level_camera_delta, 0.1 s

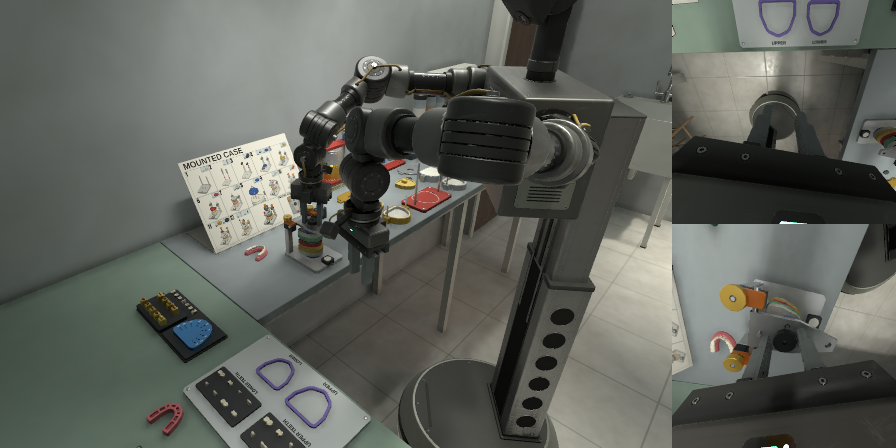R -71 624 1110, 0 100 0, 94 0 -33, 36. L 48 505 686, 0 100 0, -52 0 86, 32. Base. Camera 755, 0 50 87, 100 0 0

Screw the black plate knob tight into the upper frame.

R500500500500437500500 L500500500 B500500500
